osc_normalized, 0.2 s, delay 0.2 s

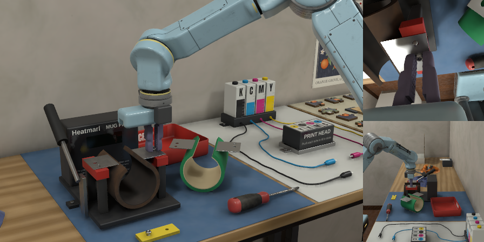R 473 321 126, 1 0 -100, 2 -100 0, 10. Camera -409 760 497, 83 -47 -31, -49 -87 0

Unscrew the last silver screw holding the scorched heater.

[0.003, 0.002, 0.000, 0.003, 0.001, 0.205, 1.00]
